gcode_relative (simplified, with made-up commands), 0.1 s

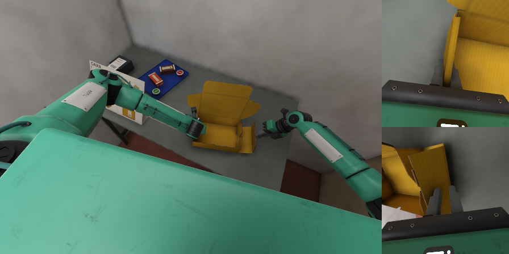R 565 -228 82, -4 47 -88, 10 -88 -47, 16. L 536 110 41, 47 8 -88, 12 -99 -2, 9. Base. Camera 120 17 817, 47 13 -87, 27 -96 0

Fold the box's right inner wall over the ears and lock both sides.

T1 G91 G1 X-1.1 Y12.0 Z1.5 A0.9 B0.1 C-0.1 S48.5
T2 G91 G1 X0.0 Y0.0 Z0.0 A0.0 B0.0 C0.0 S0.0
